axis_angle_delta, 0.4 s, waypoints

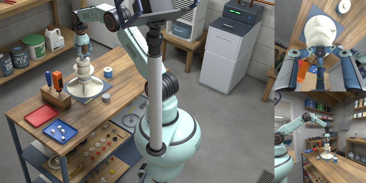R 567 -253 1022, 0 0 -100, -97 23 0, 26, tips 0 -21 146, 18 11 145, -17 11 145. Base. Camera -331 1098 2045, 29 -72 -63, -92 -40 3

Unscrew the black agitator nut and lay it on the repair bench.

position: -0.1 -0.1 0.2; rotation: 0.00 0.00 1.00 34.7; gripper: 1.1; thumb: 0.0 2.0 -1.0; index: -2.2 -1.4 -1.5; middle: 2.3 -1.4 -1.5
base: 0.0 0.0 0.0
